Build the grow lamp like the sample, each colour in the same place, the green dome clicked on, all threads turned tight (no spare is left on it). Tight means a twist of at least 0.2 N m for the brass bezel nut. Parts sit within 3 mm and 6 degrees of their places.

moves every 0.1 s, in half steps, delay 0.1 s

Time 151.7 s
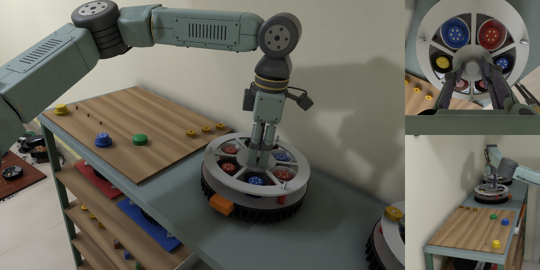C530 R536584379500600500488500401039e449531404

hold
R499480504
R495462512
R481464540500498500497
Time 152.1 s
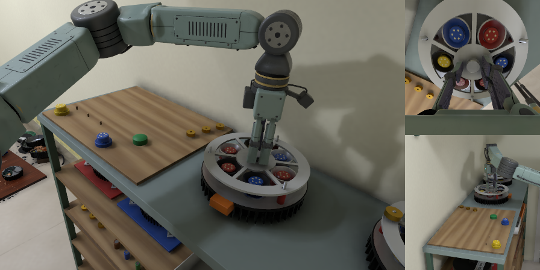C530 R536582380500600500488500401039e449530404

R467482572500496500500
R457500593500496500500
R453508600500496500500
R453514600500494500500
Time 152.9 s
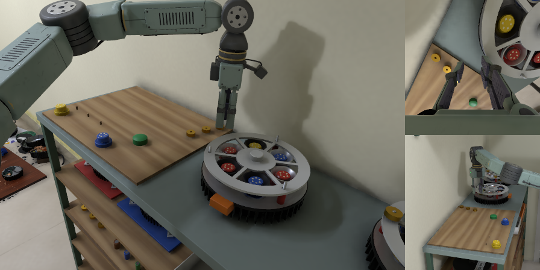C530 R518582416500600500494500400036e430533411

R456534596
R465536575502496500500
R476534551502496501500
R488520526
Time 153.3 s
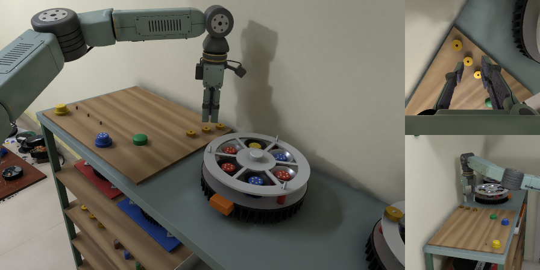C530 R510589434500600500497500400036e423537413

hold
R500500500
hold
R500502500
R500514498
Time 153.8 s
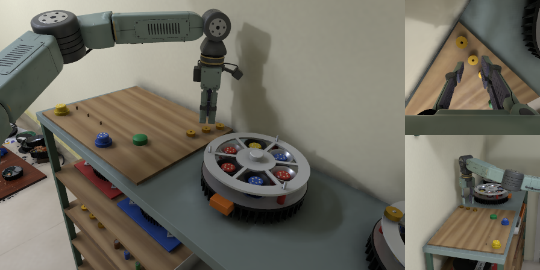C530 R509591436500600500498500400036e422539414

R500530498
R500540498
R500540498
R500530500
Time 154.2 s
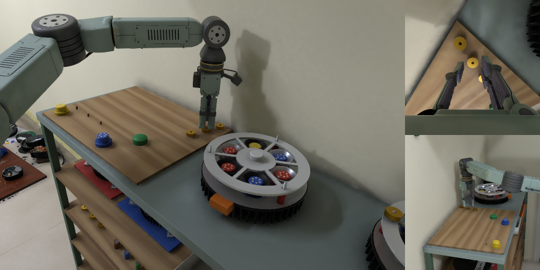C530 R509596436500600500498500400036e422541415

R500518500
R500508500
R500504500
hold
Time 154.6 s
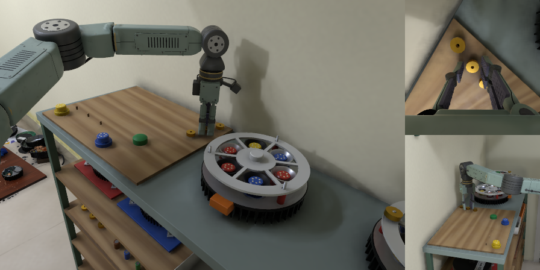C530 R509601436500600500498500400036e421543415

R500500500500500500485
hold
hold
hold
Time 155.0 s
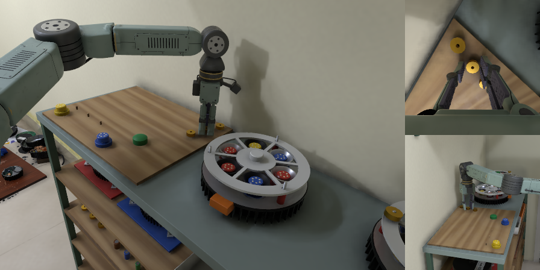C530 R509601436500600500498500400030e421543415

hold
hold
R500500500500500500496
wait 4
R500474500
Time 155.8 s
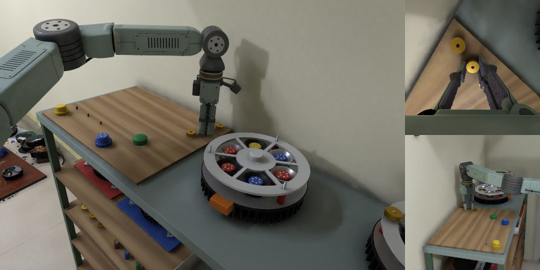C530 R509601436500600500498500400024e421543415

R503444495
R518422483500498500500
R535416468
R552426454500498500500
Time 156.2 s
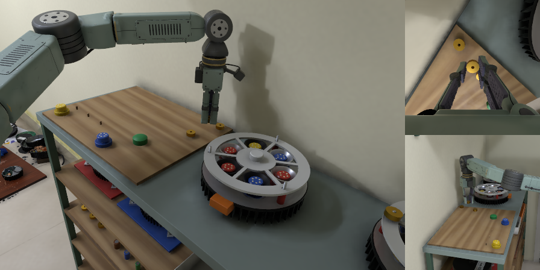C530 R511589434500600500499500400024e423539414

R564440443500498500500
R569456437500498500500
R574466432500496500500
R576474432
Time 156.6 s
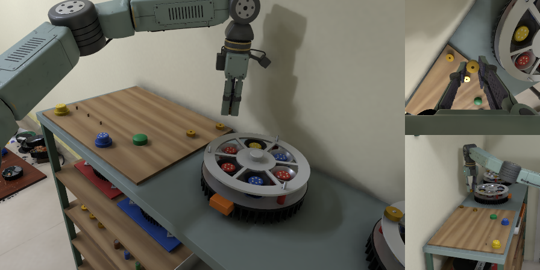C530 R525577422500600500501500400024e435532410

R577480429
R575490430500498498500
R576496432
R561508446500498500500
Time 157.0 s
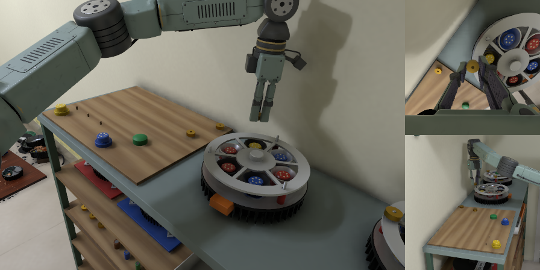C530 R541574407500600500503500400024e451530403

R542514461500498500500
R522512480
hold
hold
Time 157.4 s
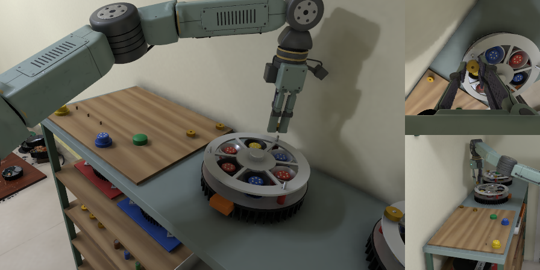C530 R549576400499600500504500400024e460531398

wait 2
R500500500
R504502499
R508504500
R511506501
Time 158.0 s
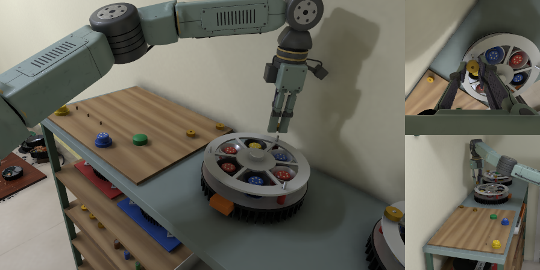C530 R549576400500600500504500400024e460531398

R509508502
R506508500
R506508500
R506510499
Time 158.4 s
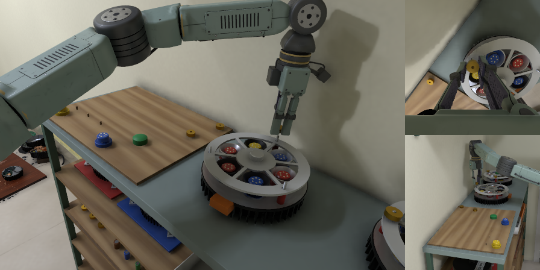C530 R551577400500600500504500400024e462532397

R504510499
R500510500
R498510500
R500510500
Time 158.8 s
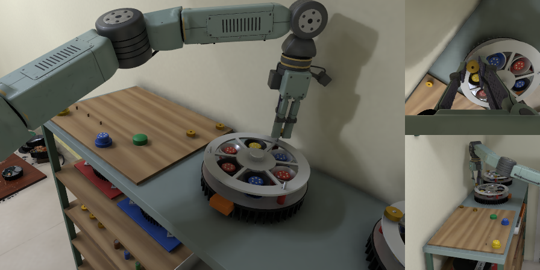C530 R552580400500600500504500400024e463533398

R500512500
R500512500
R500512500
R500510500
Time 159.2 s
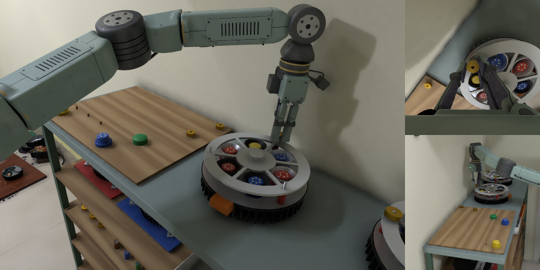C530 R552582400500600500504500400024e462534398

R500508500
R500500500
hold
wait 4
R498500500500542500500
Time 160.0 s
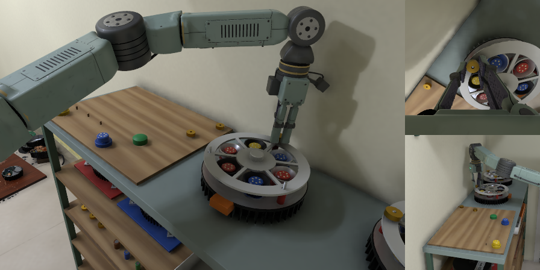C530 R552583400500600500504500400024e462535398

R498500500500582500500
R498500500500600500500
R498500500500604500500
R498500500500606500500
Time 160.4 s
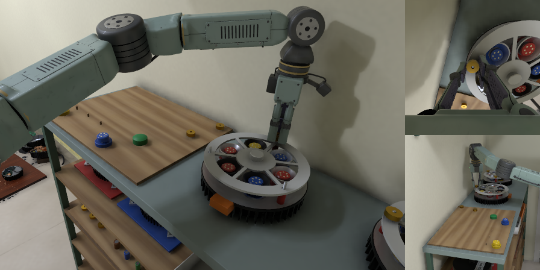C530 R552583400500600500449500414024e463537399

R498500500500604500500
R498500500500602500500
R498500500500602500500
R498500500500604500500
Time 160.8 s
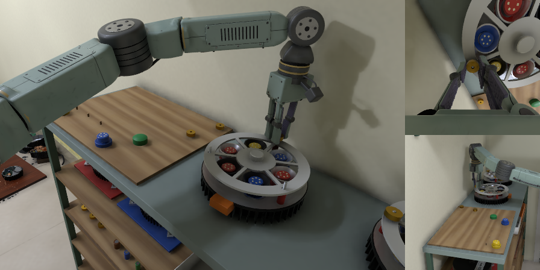C530 R552583400500600500404500471024e463538399

R498500500500606500500
R496500501500606500500
R496500501500602500500
R496500501500602500500
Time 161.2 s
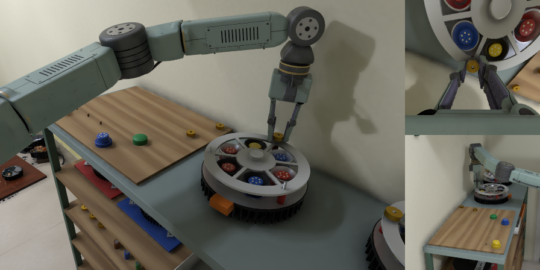C530 R552583400500600500407500536024e463540400

R496500501500604502500
R496500501500606502500
R496500501500588500510
R497500503500518500506
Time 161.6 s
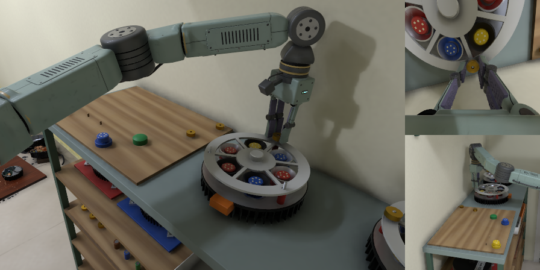C530 R552583400500600500464500593024e463541400

R497500503500442502500
R500500500500402502500
R502500500500392500500
R500500500502394500500
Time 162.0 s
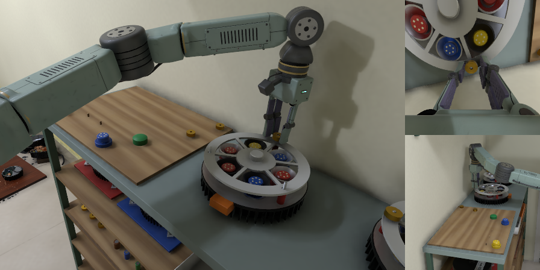C530 R551583400500600500437500578030e463541400

R500500500500394500500
R500500500500392500500
R500500500500392500500
R500500500500392500500
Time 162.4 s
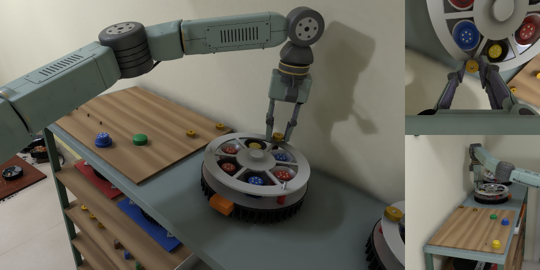C530 R552583400500600500401500512030e463539400

R500500500500392500500
R500498500500394500500
R500500500500392500500
R500500500500394500500
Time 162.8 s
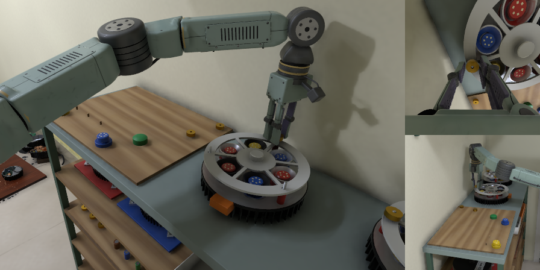C530 R552583400500600500422500438030e463537399

R500500500500394500500
R500500500500392500500
R500500500500406500492
R500500500500482500500
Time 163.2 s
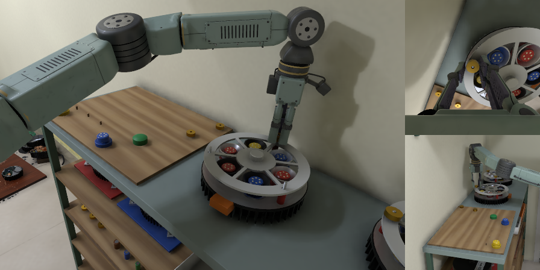C530 R552583400500600500488500401030e462535399

R500500500500558500500
R498500500500598500500
R498500500500606500500
R498500500500606500496
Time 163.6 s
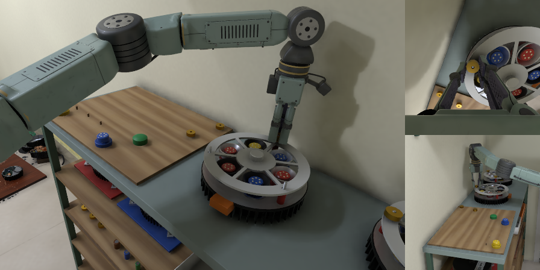C530 R552583400500600500459500409025e462536399

R498500500500608500500
R498500500500610500500
R498500500500608500500
R498500500500608500500
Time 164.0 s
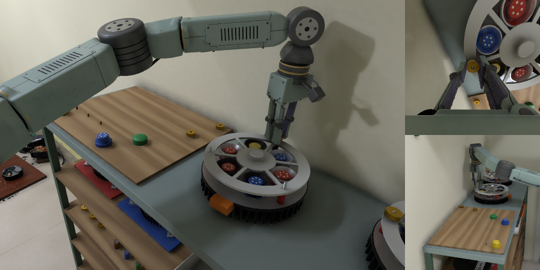C530 R552583400500600500410500456024e463538399

R498500500500608500500
R496500501500606500500
R496500501502606500500
R496500501502606500500
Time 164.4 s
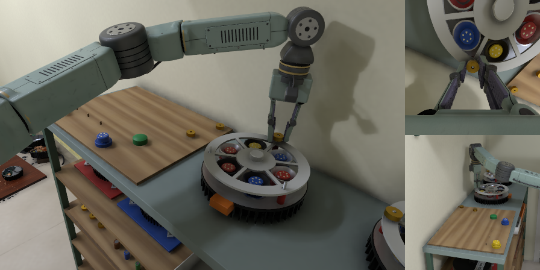C530 R552583400500600499405500532024e463540400

R496500501500606502500
R497500503500606502500
R497500503500594502510
R497500503500520502506
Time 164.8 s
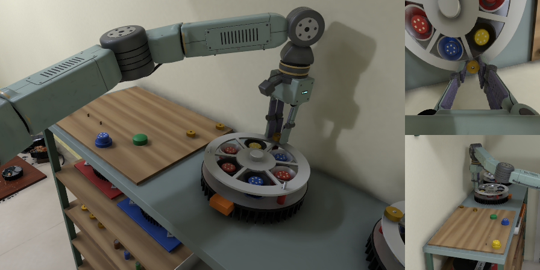C530 R552583400500600500464500593024e463541400

R497500503500442500500
R500500500500402500500
R500500500500392500500
R502500500500392500500
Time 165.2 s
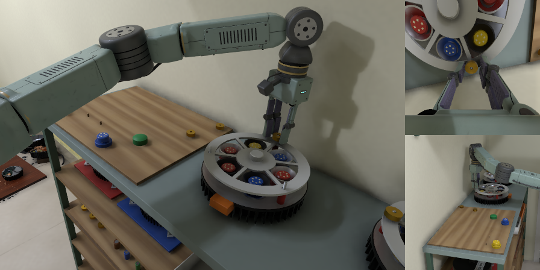C530 R551583400500600500438500578031e463541400

R500500500500394500500
R500500500500392500500
R500500500500392500500
R500500500500394500500
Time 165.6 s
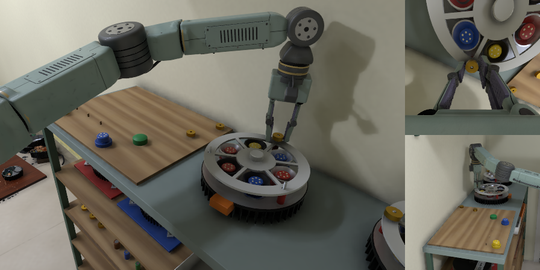C530 R552583400500600500401500511031e463539400

R500500500500392500500
R500500500500394500500
R500500500500394500500
R500500500500392500500
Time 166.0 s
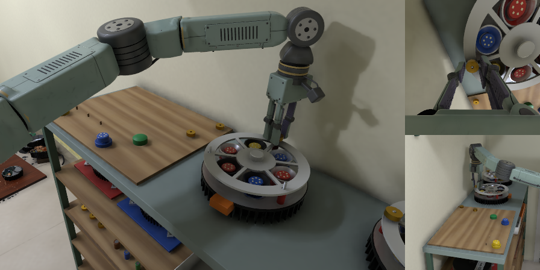C530 R552583400500600500428500431031e462537399

R500500500500394500500
R500500500500394500500
R500498500500400500500
R500498500500436500500
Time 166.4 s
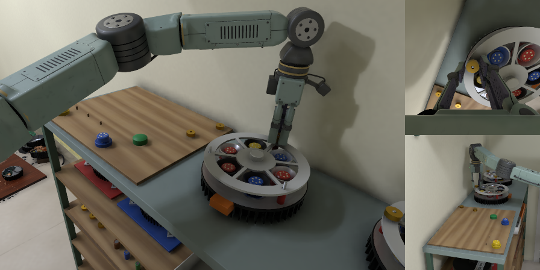C530 R552583400500600500488500401031e462535399

R500500500500476500500
R500502500500496500500
hold
R500500500500508500492
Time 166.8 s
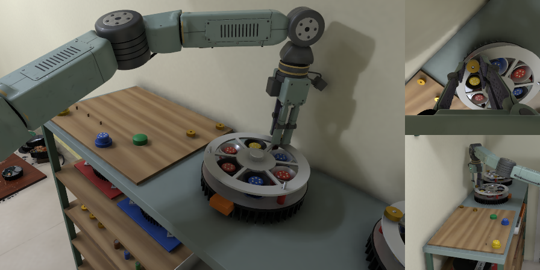C530 R552583400500600500516500401031e462534398

R500500500500544500500
R500500500500584500500
R500500500500602500500
R500500500500606500496
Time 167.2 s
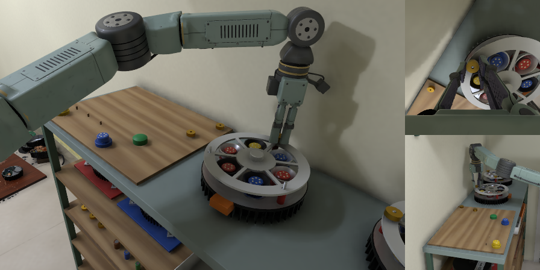C530 R552583400500600500486500401025e462535399

R500500500500608500500
R500500500500608500500
R498500500500608500500
R498500500500608500500
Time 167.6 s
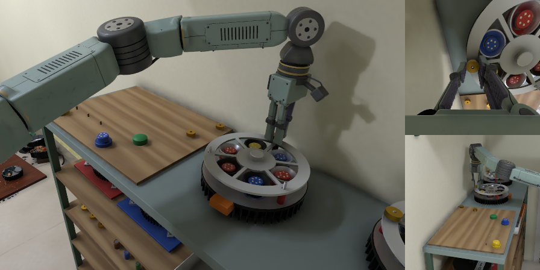C530 R552583400500600500415500448024e463538399

R498500500500606500500
R498500500500608500500
R498500500500608500500
R498500500500608500500
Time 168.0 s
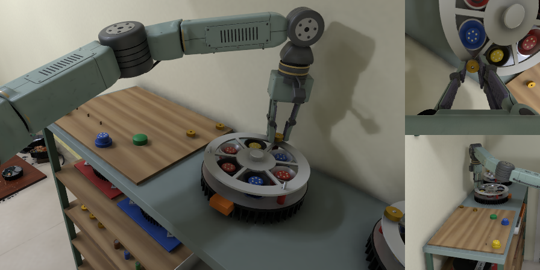C530 R552583400500600500401500513024e463539400

R498500500500608502500
R496500501500608502500
R496500501500606500500
R496500501500594500510
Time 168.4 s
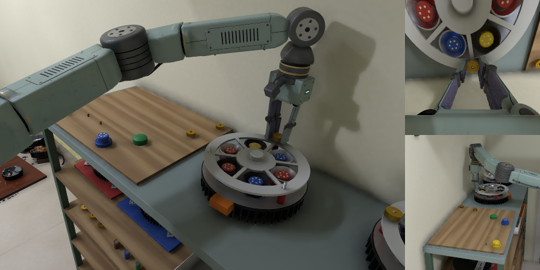C530 R552583400500600500438500579024e463541400

R496500501500520502506
R496500501500440502500
R500500500500402500500
R502500500500394500500
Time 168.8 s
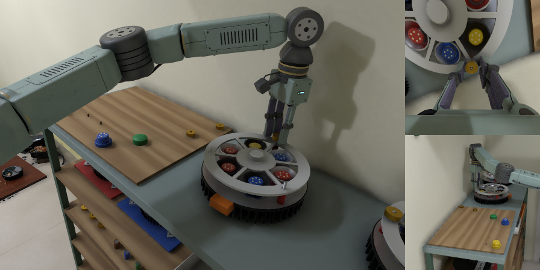C530 R551583400500600500445500584030e463541400

R500500500500394500500
R500500500500392500500
R500500500500394500500
R500500500500392500500
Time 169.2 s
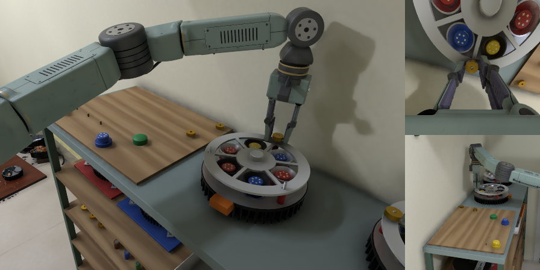C530 R551583400500600500405500531030e463540400

R500500500500392500500
R500500500500394500500
R500500500500392500500
R500500500500390500500
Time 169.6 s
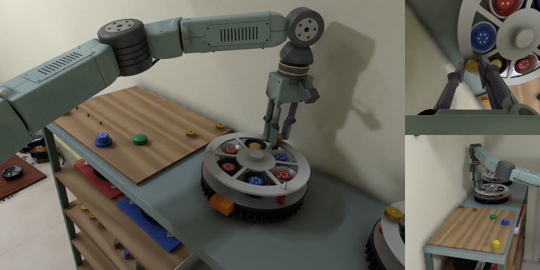C530 R552583400500600500410500455030e463538399

R500498500500394500500
R500500502500394500500
R500500500500394500500
R500500500500408500492
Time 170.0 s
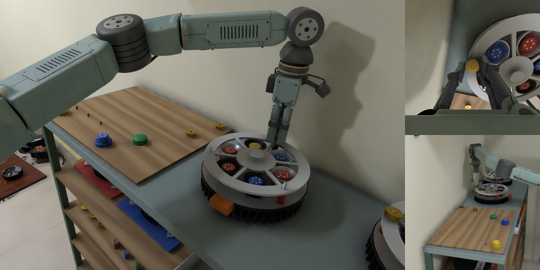C530 R552583400500600500469500405030e462536399

R500500500500480500500
R500500500500558500500
R500500500500600500500
R500500500500606500500
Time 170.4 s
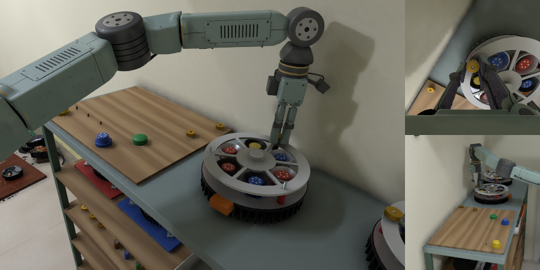C530 R552583400500600500486500401025e462535399

R500500500500608500496
R498500500500606500500
R498500500500606500500
R498500499500606500500
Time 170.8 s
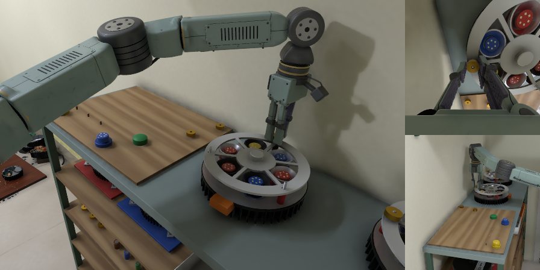C530 R552583400500600500415500447025e463538399

R498500499500608500500
R498500499500608500500
R496500501500606502500
R496500501500608502500
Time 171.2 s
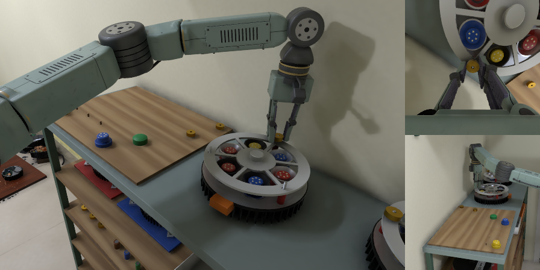C530 R552583400500600500401500512024e463539400

R496500501500608502500
R496500501500606500500
R496500501500608500500
R496500501500592502510
